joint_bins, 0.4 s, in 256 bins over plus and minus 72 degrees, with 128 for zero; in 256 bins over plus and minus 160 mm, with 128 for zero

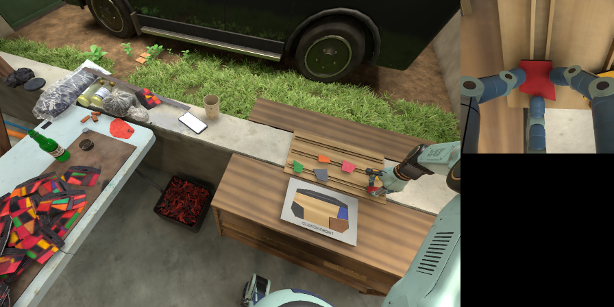R joints 17 62 73 2 39 4, 573 -181 32, 1 0 -100, 92 -39 1, 30, tips 0 -22 146, 20 12 146, -21 12 146. Torso joints 307. Base. Camera 33 239 808, 49 22 -84, 42 -91 0

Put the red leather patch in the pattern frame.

128 127 129 128 128 128 28 128 128 128 128 128 128 129 128 128 128 128 128 128
